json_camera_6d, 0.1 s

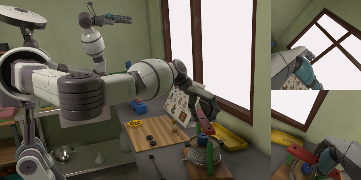R 300 121 955, 11 96 25, 99 -9 -9, 32, tips 21 31 153, 34 83 155, 9 83 154. L -64 -449 1359, 93 16 -33, -36 25 -90, 119, tips 21 14 152, 30 -130 154, 6 -130 154. Base. Camera 631, -11 -96 -26
{"right": {"position": [0.300, 0.121, 0.955], "rotation": [0.068, -0.258, 0.964, 0.992, -0.088, -0.094], "gripper": 0.032, "thumb": [0.021, 0.031, 0.153], "index": [0.034, 0.083, 0.155], "middle": [0.009, 0.083, 0.154]}, "left": {"position": [-0.064, -0.449, 1.359], "rotation": [0.060, -0.954, -0.293, -0.360, 0.253, -0.898], "gripper": 0.119, "thumb": [0.021, 0.014, 0.152], "index": [0.030, -0.130, 0.154], "middle": [0.006, -0.130, 0.154]}, "base": [0.000, 0.000, 0.000]}

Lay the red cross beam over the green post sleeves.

{"right": {"position": [0.301, 0.124, 0.956], "rotation": [0.068, -0.257, 0.964, 0.992, -0.087, -0.093], "gripper": 0.017, "thumb": [0.024, 0.060, 0.145], "index": [0.032, 0.068, 0.151], "middle": [0.008, 0.070, 0.149]}, "left": {"position": [-0.064, -0.449, 1.359], "rotation": [0.059, -0.954, -0.293, -0.360, 0.253, -0.898], "gripper": 0.119, "thumb": [0.021, 0.013, 0.152], "index": [0.030, -0.130, 0.154], "middle": [0.006, -0.130, 0.154]}, "base": [0.000, 0.000, 0.000]}
